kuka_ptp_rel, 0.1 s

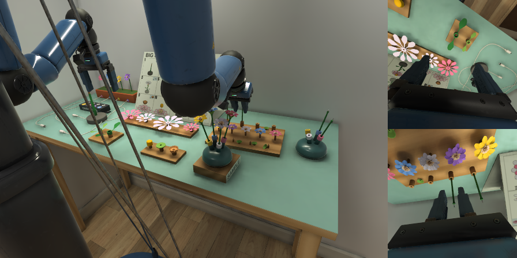R joints -8 1 90 -4 -60 7, 551 -161 104, 52 1 -85, -4 100 -1, 26. L joints 17 -16 131 0 -110 0, 329 292 211, 10 3 -99, -29 96 0, 94. Torso joints 825. Base. Camera -201 -403 455, 75 45 -48, 48 -87 -7

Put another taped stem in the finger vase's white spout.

R: PTP_REL {A1 0.07, A2 0.69, A3 -2.07, A4 -0.02, A5 1.41, A6 0.03}
L: PTP_REL {A1 0.02, A2 -0.08, A3 0.09, A4 0.01, A5 0.02, A6 -0.02}
